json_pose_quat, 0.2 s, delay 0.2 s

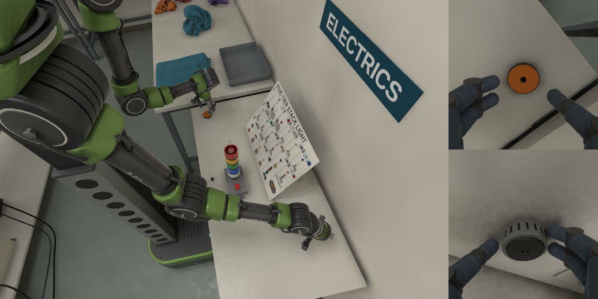R 600 -319 22, 24 29 -93, -72 70 3, 56, tips 0 -37 145, 12 36 147, -12 36 147. L 284 376 57, 0 0 -100, -65 76 0, 55, tips 0 37 145, 12 -35 147, -12 -36 147. Base. Camera 301 -519 947, 3 56 -83, 98 -18 -9
{"right": {"position": [0.600, -0.319, 0.022], "rotation": [0.169, -0.380, 0.905, 0.087], "gripper": 0.056, "thumb": [0.000, -0.037, 0.145], "index": [0.012, 0.036, 0.147], "middle": [-0.012, 0.036, 0.147]}, "left": {"position": [0.284, 0.376, 0.057], "rotation": [0.001, -0.345, 0.939, 0.001], "gripper": 0.055, "thumb": [0.000, 0.037, 0.145], "index": [0.012, -0.035, 0.147], "middle": [-0.012, -0.036, 0.147]}, "base": [0.000, 0.000, 0.000]}

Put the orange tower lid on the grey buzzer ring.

{"right": {"gripper": 0.040, "thumb": [0.000, -0.029, 0.145], "index": [0.012, 0.027, 0.147], "middle": [-0.012, 0.028, 0.147]}, "left": {"position": [0.284, 0.375, 0.057], "index": [0.012, -0.036, 0.147]}}
